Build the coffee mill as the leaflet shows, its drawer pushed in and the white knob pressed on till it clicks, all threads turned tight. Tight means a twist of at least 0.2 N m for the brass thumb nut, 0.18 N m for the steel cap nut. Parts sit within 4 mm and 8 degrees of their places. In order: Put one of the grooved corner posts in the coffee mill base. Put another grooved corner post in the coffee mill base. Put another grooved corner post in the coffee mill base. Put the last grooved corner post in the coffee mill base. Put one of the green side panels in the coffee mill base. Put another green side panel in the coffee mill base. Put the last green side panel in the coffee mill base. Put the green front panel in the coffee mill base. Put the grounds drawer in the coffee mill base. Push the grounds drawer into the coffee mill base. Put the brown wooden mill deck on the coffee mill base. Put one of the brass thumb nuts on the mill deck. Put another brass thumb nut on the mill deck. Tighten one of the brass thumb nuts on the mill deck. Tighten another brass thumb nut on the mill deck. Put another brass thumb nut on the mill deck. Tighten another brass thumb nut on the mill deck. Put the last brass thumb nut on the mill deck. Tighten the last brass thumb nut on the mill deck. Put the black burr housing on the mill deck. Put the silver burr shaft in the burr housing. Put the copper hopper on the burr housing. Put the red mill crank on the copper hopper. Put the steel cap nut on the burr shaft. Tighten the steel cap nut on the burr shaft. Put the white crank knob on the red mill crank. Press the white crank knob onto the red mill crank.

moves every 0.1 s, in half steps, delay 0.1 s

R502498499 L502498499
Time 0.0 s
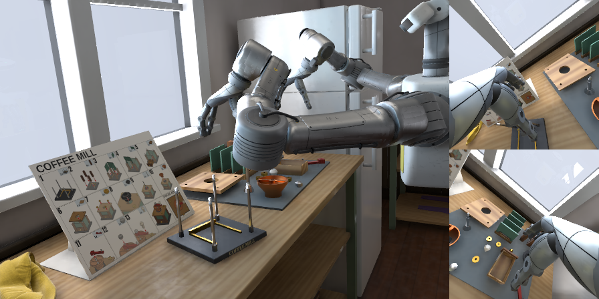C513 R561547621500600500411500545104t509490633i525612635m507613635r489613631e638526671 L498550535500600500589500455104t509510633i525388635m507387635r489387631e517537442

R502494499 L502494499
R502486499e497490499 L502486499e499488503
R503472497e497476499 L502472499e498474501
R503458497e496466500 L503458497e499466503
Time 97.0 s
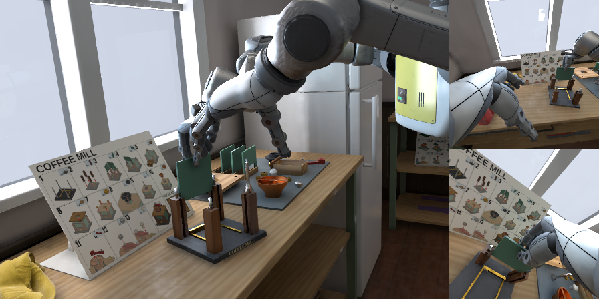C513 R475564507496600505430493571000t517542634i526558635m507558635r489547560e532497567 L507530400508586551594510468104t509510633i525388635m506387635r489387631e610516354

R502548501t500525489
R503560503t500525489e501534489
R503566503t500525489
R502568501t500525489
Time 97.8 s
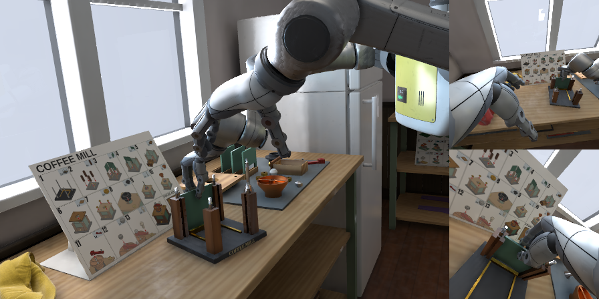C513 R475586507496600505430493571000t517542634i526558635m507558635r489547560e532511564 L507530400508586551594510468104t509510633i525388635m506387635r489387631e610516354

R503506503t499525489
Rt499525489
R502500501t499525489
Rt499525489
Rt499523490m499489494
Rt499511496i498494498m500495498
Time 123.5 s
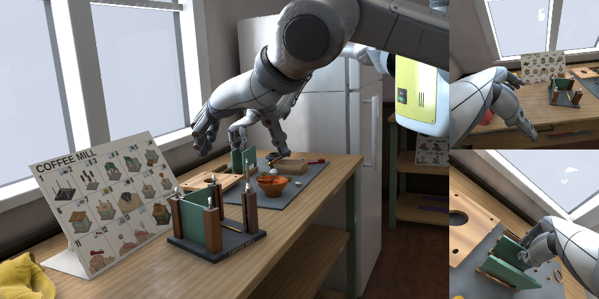C513 R508588636495600503413494549000t517542634i526559636m506559635r489543567e602493657 L507530401508586551594510468104t509510633i525388635m506387635r489387631e610517354

R501412479500496500500t503527488r500501497
R500406461500490500500t503527488r500501497
R496412441500482500500t502527488m500488494
R495422427499478498500t502527488r500501498
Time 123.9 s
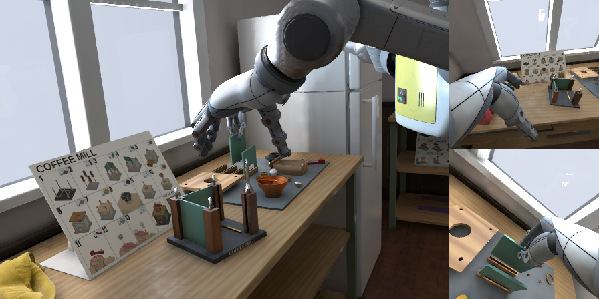C513 R508571632494600503411494546000t517542634i524559636m506558635r489544563e606486657 L507530401508586551594510468104t509510633i525388635m506387635r489387631e610517354

R495430419499476498500t502527488e485476492
R496448410500474500500t502527488r500501499
R496468400500472500500t502527488i498485494r500502499
R495484396500470500500t502527488
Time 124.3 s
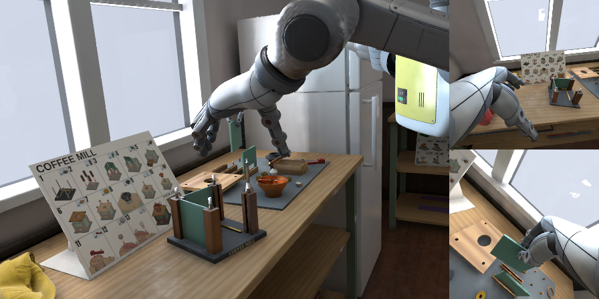C513 R506557614494600502405494529000t517542634i524559636m508558635r489545561e604481656 L507530401508586551594510468104t509510633i525388635m506387635r489387631e609517354

R492488394498470501500t502527488
R494488394498470501500t502527487
R496488393498468501500t502528487
R496488393500468500500t502527487i496486494e434504470
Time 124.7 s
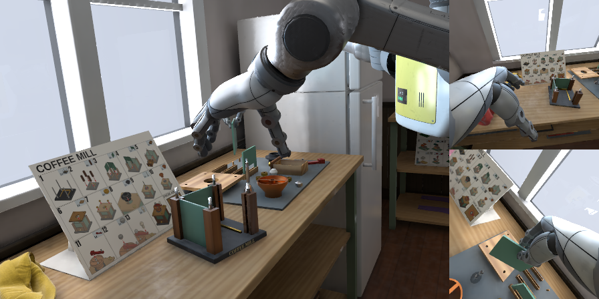C513 R505554591494600501400494507000t517542634i526558636m508559635r489547560e593483653 L507530401508586551594510468104t509510633i525388635m506387635r489387631e609517354

R494488392500470500500t502527488
R494488394498470499500t502527488
R495490396498470499500t502527488
R494488394498468501500t502527488e432502454
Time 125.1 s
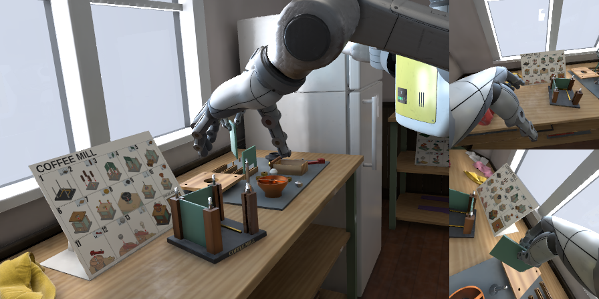C513 R503552568495600500401495485000t517542634i525559636m508559635r489547560e579485646 L507530400508586551594510468104t509510633i525388635m506387635r489387631e610517354

R494486394498468501500t502527488
R494486394498470501500t502527488
R495488396500470500500t502527488
R495488396501470502500t502527488e437496436
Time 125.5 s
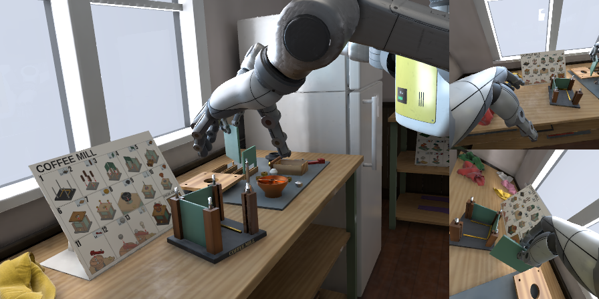C513 R502549544495600498408495462000t517542634i525559636m508559635r489547560e565485636 L507530400508586551594510468104t509510633i525388635m506387635r489387631e610517354

R495488396498468501500t502527488e440496431
R495488396498468501500t502527488e444496430
R495486396498470501500t502527488e447496427
R497504412498476501500t502527488e456508435
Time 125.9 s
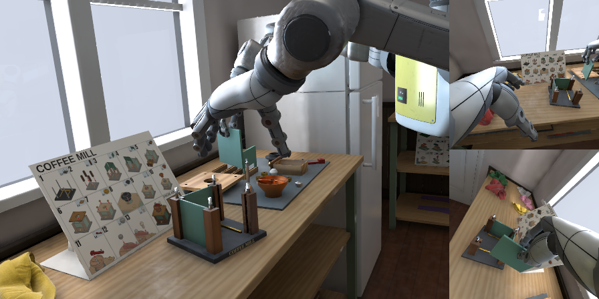C513 R500547521496600498419495441000t517542634i525559636m508559635r489547560e552484621 L507530400508586551594510468104t509510633i525388635m506387635r489387631e610516354

R498532438498482501500t502527488e467526453
R500548471498490501500t502527488
R500546494t502527488
R503532503t502527488m498487493
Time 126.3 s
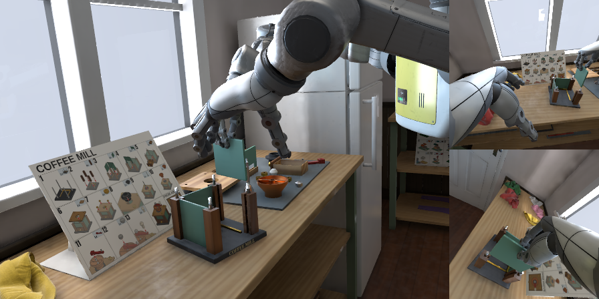C513 R499553506497600497428495431000t517542634i525559636m508559635r489547560e545487611 L507530400508586551594510468104t509510633i525388635m506387635r489387631e610517354

Rt502527488
R502500501t502527488
Rt502527488m497487493
Rt502527488
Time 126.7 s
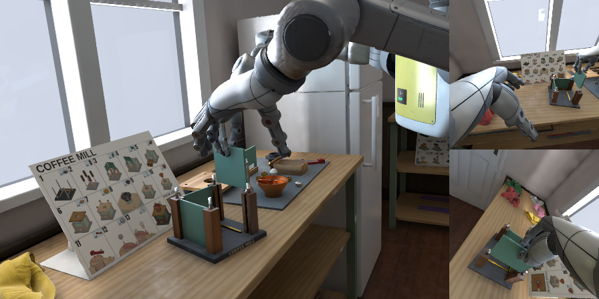C513 R499557506496600496428495431000t517542634i525559636m509559635r489547560e544491611 L507530400508586551594510468104t509510633i525388635m506387635r489387631e610517354

R502500506499500502500t502527488
R500502508497500503500t502527488
R500504508t502527488
R500504506498500501500t502527488
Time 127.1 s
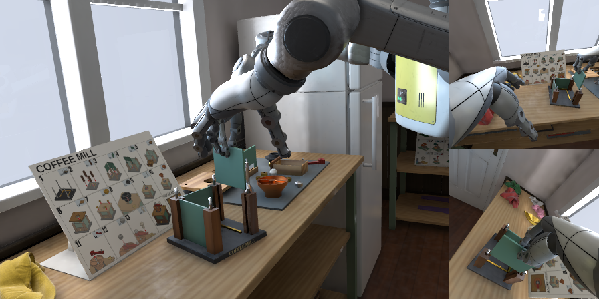C513 R499557507495600495428493431000t517542634i525559636m507559635r489547560e544492612 L507530400508586551594510468104t509510633i525388635m506387635r489387631e610517354

R501504504t502527488
Rt502527488
Rt502527488
Rt502527488
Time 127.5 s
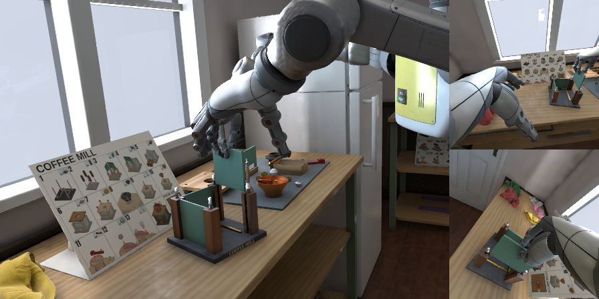C513 R498558507495600495428493431000t517542634i525559636m507559635r489547560e545493612 L507530400508586551594510468104t509510633i525388635m506387635r489387631e610517354

R502498501t501527488
R502496501500498500500t501527488
R504494501498496501500t501527488
R505496503t501527488
R503500503t501527488
Rt501527488
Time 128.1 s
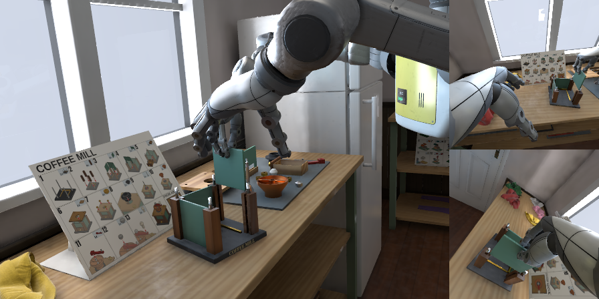C513 R499558507495600494429492430000t517542634i525559636m507559635r489547560e545493613 L507530400508586551594510468104t509510633i525388635m506387635r489387631e610517354

R502500501t501527488
Rt501527488
Rt501527488
Rt501527488
R503500503t501527488
Rt501527488
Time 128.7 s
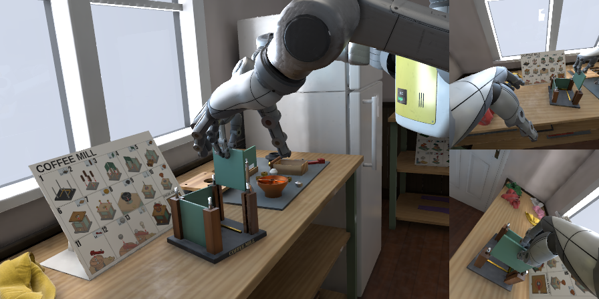C513 R499558507495600494429492430000t517542634i525559636m507559635r489547560e545494613 L507530400508586551594510468104t509510633i525388635m506387635r489387631e610517354

R502504501500498500500t501527488
R502506501t501527488m499488494
R503510503t501527488
R503510503t500527488
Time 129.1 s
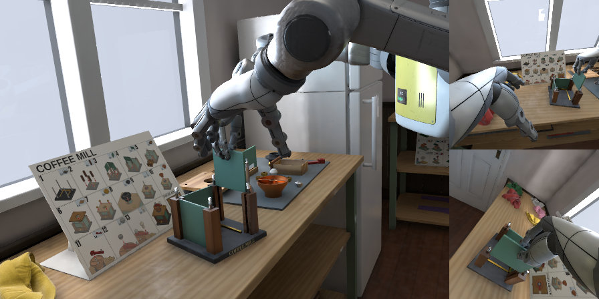C513 R499560507495600494430492429000t517542634i525559636m507559635r489547560e545494613 L507530400508586551594510468104t509510633i525388635m506387635r489387631e610517354

R502506501t500527488
R501502502t500527488
Rt500527488
Rt500527488
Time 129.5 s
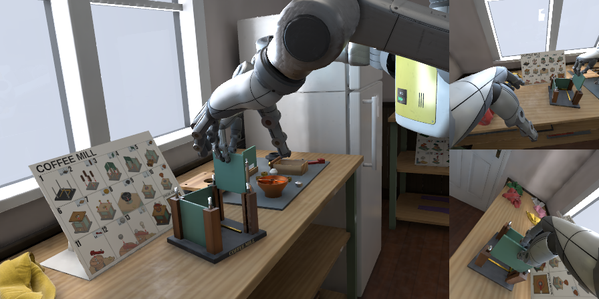C513 R499561507495600494430492429000t517542634i525559636m507559635r489547560e545496613 L507530400508586551594510468104t509510633i525388635m506387635r489387631e610517354

Rt500527488
R502502501t500527488
R502512501t500527488
R503524503t500527488
R503536503t500527488
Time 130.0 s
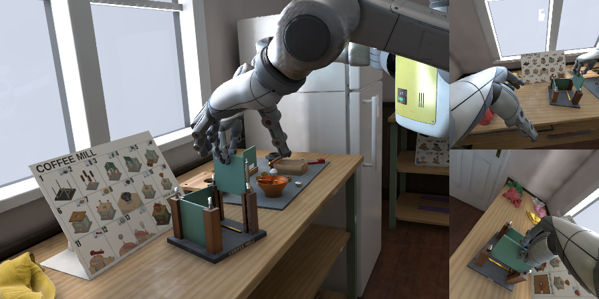C513 R499563507495600494430492429000t517542634i525559636m507559635r489547560e545497613 L507530400508586551594510468104t509510633i525388635m506387635r489387631e610517354

R502548501t500527488
R502560501t500527488e495542491
R502566501t500527488i498486494
R502568501t500527488
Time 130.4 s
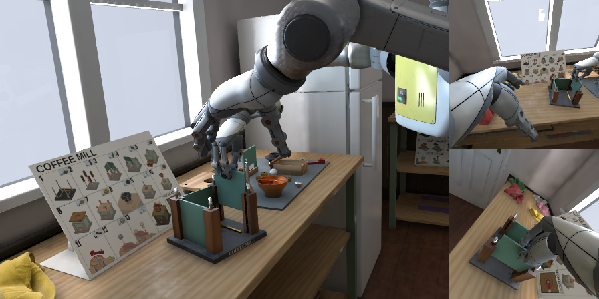C513 R498575507495600494430492429000t517542634i525559636m507559635r489547560e544505612 L507530400508586551594510468104t509510633i525388635m506387635r489387631e610517354

R503558503t500527488i497487494m498487493
R503536503500500500500t500527488i496488495
R503520503t500527488
R502510501t500527488m500488494
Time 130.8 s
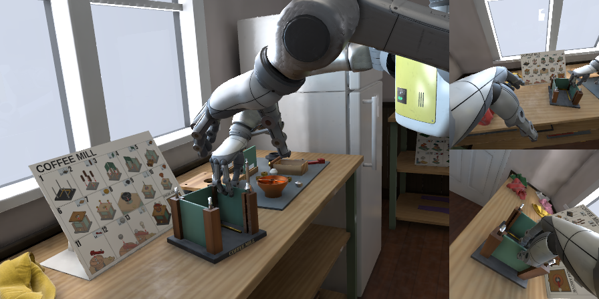C513 R498586508495600494430493429000t517542634i527559636m505559635r489547560e545514611 L507530400508586551594510468104t509510633i525388635m506387635r489387631e610517354

R502506501t500527488i496487495
Rt500526488
Rt500526489
Rt500526489
Rt500526489
Rt499514495i498493497m500494497
Rt500501500i500501500m500499500
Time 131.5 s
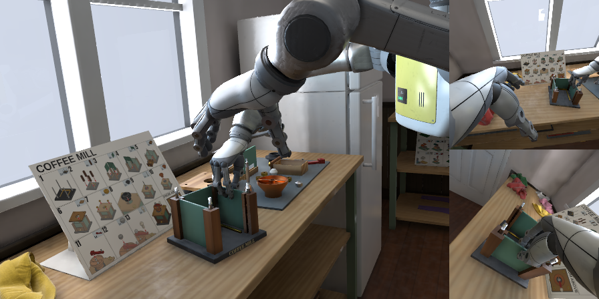C513 R498587507495600494430492429001t517542634i527559636m507559635r489547560e545516611 L507530400508586551594510468104t509510633i525388635m506387635r489387631e610517354

Rt500499500m500501500
hold
Ri500501500m500501500
Rt500500499m500501500
Rt499496499i500505499m500505499
Rt499491499i499509499m500508499r500498505
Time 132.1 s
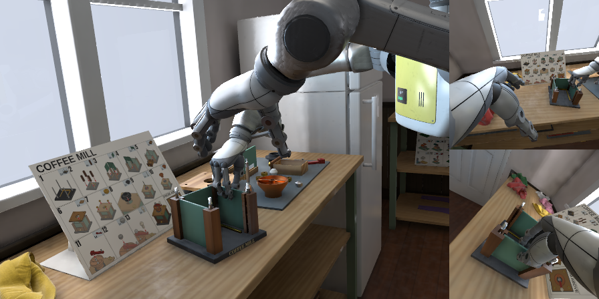C513 R498587508495600494430493429005t517540634i527561636m507561636r489547560e545516611 L507530400508586551594510468104t509510633i525388635m506387635r489387631e610517354

Rt498490500i499509500m500509500
Rt499494501r500499506
Ri499502500r500499506
Rr500499505
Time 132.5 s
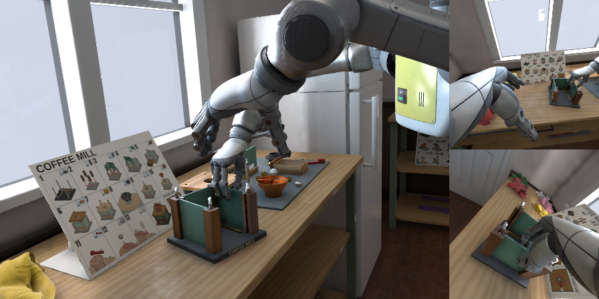C513 R499587508495600494430493429024t515530634i526570636m507570635r489545565e545516611 L507530400508586551594510468104t509510633i525388635m506387635r489387631e610517354

Rr500499504
hold
hold
hold
R505490509
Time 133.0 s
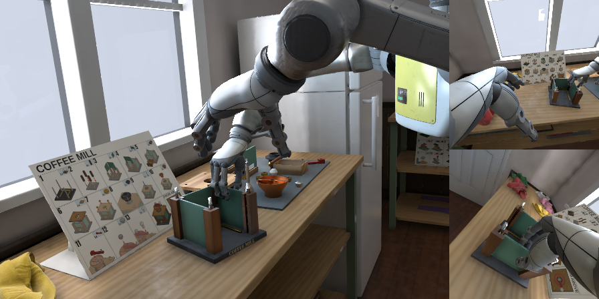C513 R499587507495600494430493429024t515530634i526571635m507571635r489544571e545516611 L507530400508586551594510468104t509510633i525388635m506387635r489387631e610517354

R509474525
R513456542
R518440559
R523430570
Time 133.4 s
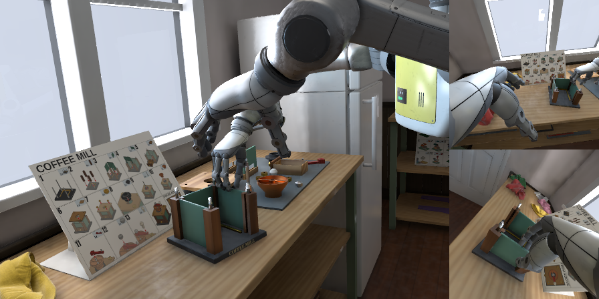C513 R500580513495600494430492429027t515530634i526573636m507574636r489544571e547512616 L507530400508586551594510468104t509510633i525388635m506387635r489387631e610517354

R524428574e541424559
R522430575m500499500
R523434577
R525434578
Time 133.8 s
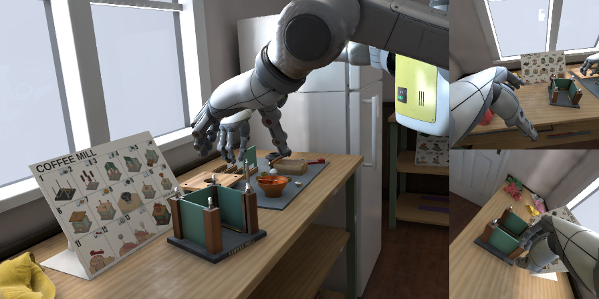C513 R505566529495600494430492429024t515530634i526571635m507571635r489544571e556497629 L507530400508586551594510468104t509510633i525388635m506387635r489387631e610516354

R523434579
R523434579
R525434578
R523442568
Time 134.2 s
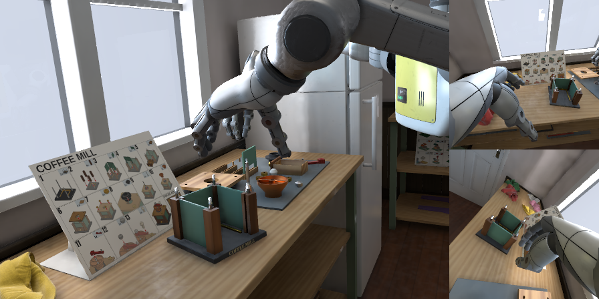C513 R510552546495600494430492429024t515530634i526571635m507571635r489544571e571484641 L507530400508586551594510468104t509510633i525388635m506387635r489387631e610516354

R517454554
R511470534
hold
R501498504
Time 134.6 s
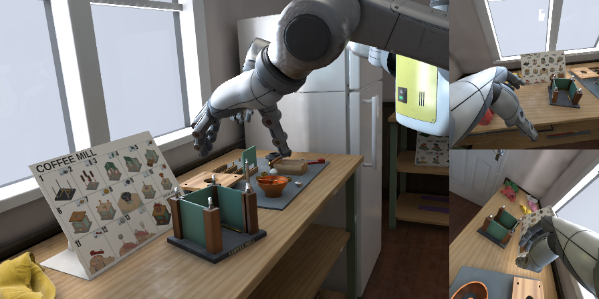C513 R513544555495600494430492429024t515530634i526571635m507571635r489544571e584476646 L507530400508586551594510468104t509510633i525388635m506387635r489387631e610516354

R501500502
hold
R502496501498500501500
R496490499497500503500e497496497
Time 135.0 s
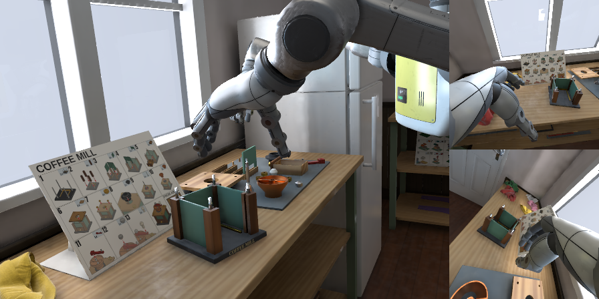C513 R513544555495600494430492429024t515530634i526571635m507571635r489544571e584475646 L507530400508586551594510468104t509510633i525388635m506387635r489387631e610516354

R482482495492498510500e497496497
R470468489489494520500
R461452486485490527500
R454440483480486534500
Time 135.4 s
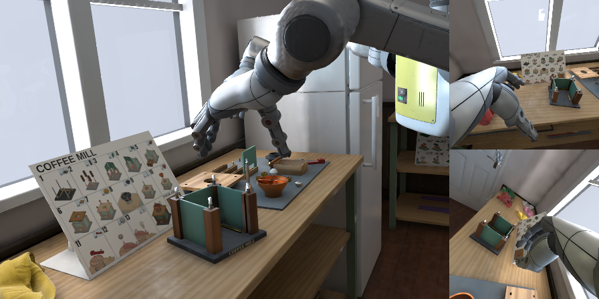C513 R507539553486598487434481428024t515530634i526571635m507571635r489544571e584475646 L507530400508586551594510468104t509510633i525388635m506387635r489387631e610517354

R455428481478480541500e501512504
R462416481477474546500e503510503
R472410483478468549500e503514505
R488412485481462551500e504520507
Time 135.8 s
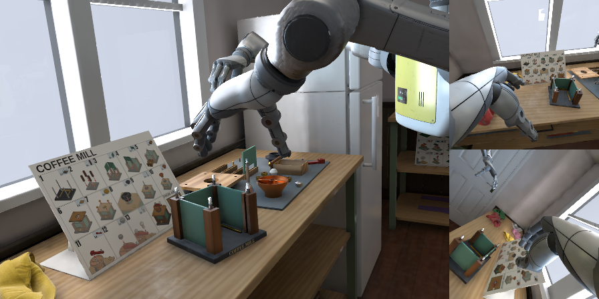C513 R497522548461587469456453424024t515530634i526571635m507571635r489544571e585477647 L507530400508586551594510468104t509510633i525388635m506387635r489387631e610517354

R509420489487456551500e504522507
R530438496493450552500e504524507
R549458505501444549500e506522509
R564486516511440542500e506520509
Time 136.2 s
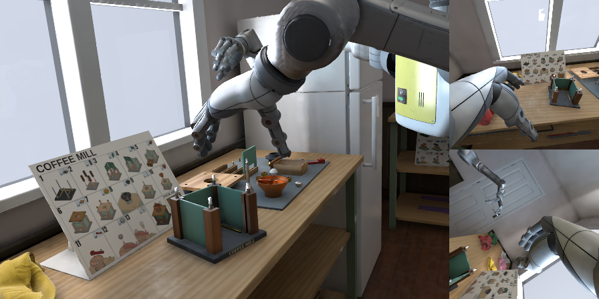C513 R499506545447566447504439421024t515530634i526571635m507571635r489544571e587480649 L507530400508586551594510468104t509510633i525388635m506387635r489387631e610517354

R574518530522438534500e504522507
R579548547530438525500e503520505
R580570567538438517500e503518505
R577584587546442508500e503516505
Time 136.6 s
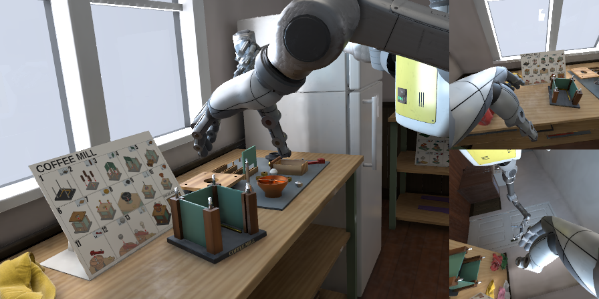C513 R515511552457564437552460424024t515530634i526571635m507571635r489544571e590484652 L507530400508586551594510468104t509510633i525388635m506387635r489387631e610517354

R572590607550448501500e503512503
R567588619554454494500e503512503
R561580626555462487500e501512502
R554568630555468481500e499514502
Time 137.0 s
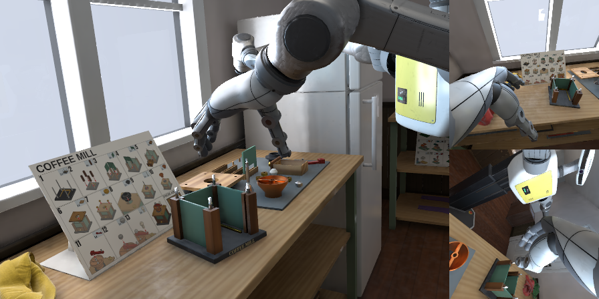C513 R531531576477584452577486438024t515530634i526571635m507571635r489544571e594486653 L507530401508586551594510468104t509510633i525388635m506387635r489387631e610517354

R549552626552474480500e496514501
R543538615546480479500e498510501
R537526598540486479500e498508501
R532516580535490482500e498508501
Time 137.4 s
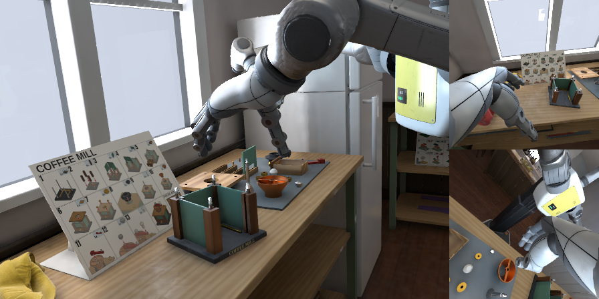C513 R541542603496598480586494449024t515530634i526571635m507571635r489544571e596488655 L507530401508586551594510468104t509510633i525388635m506387635r489387631e610517354

R524508560527494486500
R517502539518496491500
R509500518
R505500505503500497500
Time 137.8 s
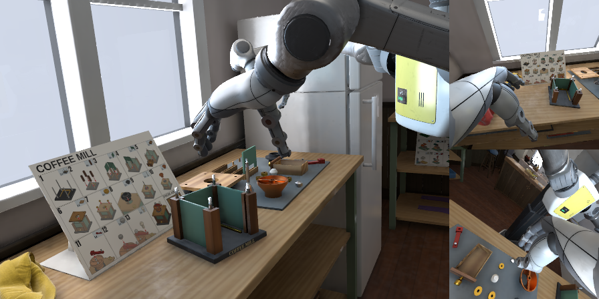C513 R545543614504600496587495451024t515530634i526571635m507571635r489544571e596488655 L507530401508586551594510468104t509510633i525388635m506387635r489387631e610517354

hold
hold
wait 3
R501500498
hold
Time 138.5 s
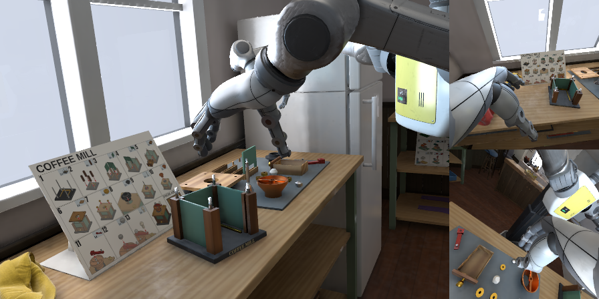C513 R546544615505600497587494451024t515530634i526571635m507571635r489544571e596488655 L507530401508586551594510468104t509510633i525388635m506387635r489387631e610517354

hold
hold
R490516509
R474536519
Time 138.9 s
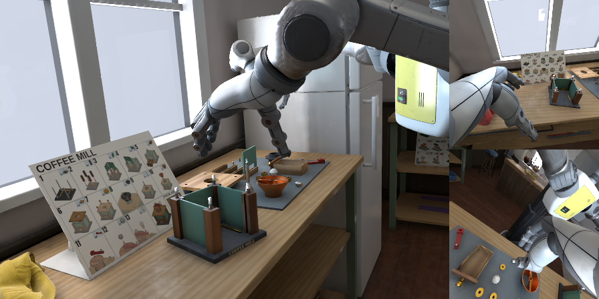C513 R545544614505600497587494451024t515530634i526571635m507571635r489544571e596488655 L507530401508586551594510468104t509510633i525388635m506387635r489387631e610517354

R455558527500498500500
R444572532
R439578533501500502500
R439578535
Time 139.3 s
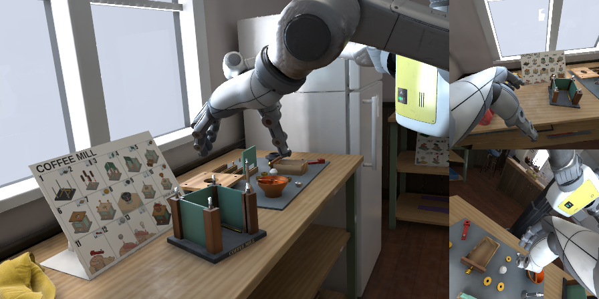C513 R537555620506600497587493452024t515530634i526571635m507571635r489544571e588495652 L507530401508586551594510468104t509510633i525388635m506387635r489387631e610517354

R441578535
R444574532
R453562527
R464546520
